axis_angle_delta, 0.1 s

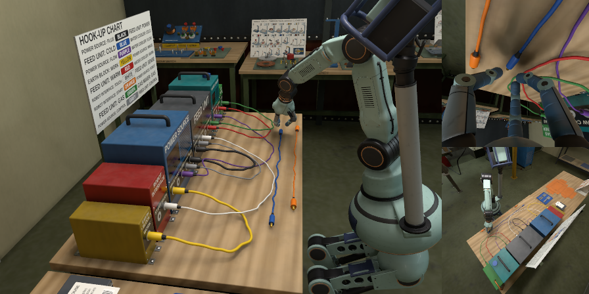R 337 -306 60, 16 -40 -90, 99 4 15, 19, tips 0 -33 146, 9 5 147, -9 5 147. Base. Camera 279 1212 719, 19 -87 -46, -98 -19 -5

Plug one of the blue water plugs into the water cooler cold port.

position: 0.0 0.1 -0.4; rotation: 0.00 -0.05 -1.00 0.2; gripper: 1.9; thumb: 0.0 0.0 0.0; index: 0.0 0.0 0.0; middle: 0.0 0.0 0.0
